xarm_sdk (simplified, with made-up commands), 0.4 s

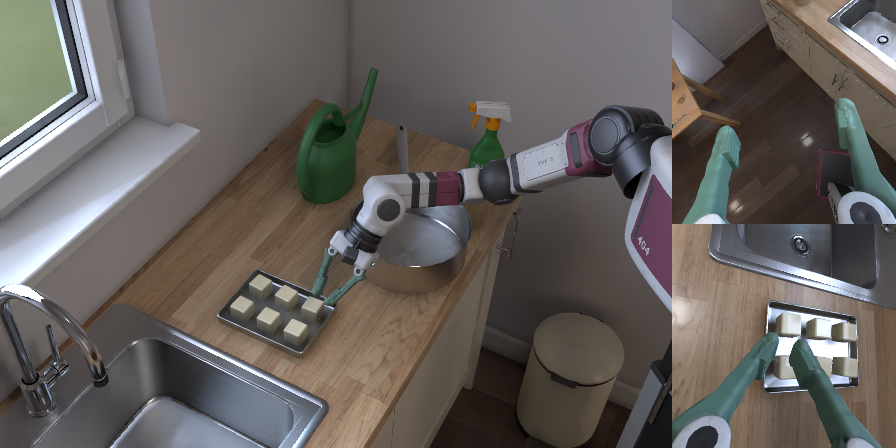R 556 -320 107, 60 22 -77, 57 -79 22, 14. L 241 276 539, 63 25 -73, 32 -95 -4, 100. Camera 824 693 1267, -20 -70 -68, -96 27 1
right.set_servo_cartesian([555.6, -319.7, 107.5, 164.3, -36.7, 45.0])
right.set_gripper_position(122)
left.set_servo_cartesian([240.8, 276.2, 538.9, -176.9, -42.6, 16.7])
left.set_gripper_position(850)

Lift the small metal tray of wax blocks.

right.set_servo_cartesian([557.2, -318.5, 100.0, 163.8, -36.9, 45.7])
left.set_servo_cartesian([240.4, 276.3, 539.0, -176.9, -42.6, 16.7])
